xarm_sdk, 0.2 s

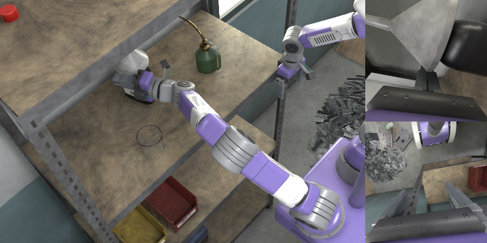R 377 -173 1186, 0 0 -100, 0 100 0, 94. L 701 298 1401, 92 40 0, 2 -4 -100, 6. Camera -181 720 2419, 48 -35 -80, -70 -71 -11
right.set_servo_cartesian([377.0, -173.3, 1186.0, -180.0, 0.0, 180.0])
right.set_gripper_position(850)
left.set_servo_cartesian([701.2, 298.0, 1400.9, -90.0, -2.5, -66.4])
left.set_gripper_position(53)

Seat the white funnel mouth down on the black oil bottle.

right.set_servo_cartesian([376.9, -173.5, 1186.0, -180.0, 0.0, 180.0])
left.set_servo_cartesian([701.1, 297.9, 1399.4, -89.9, -2.4, -66.3])
left.set_gripper_position(2)
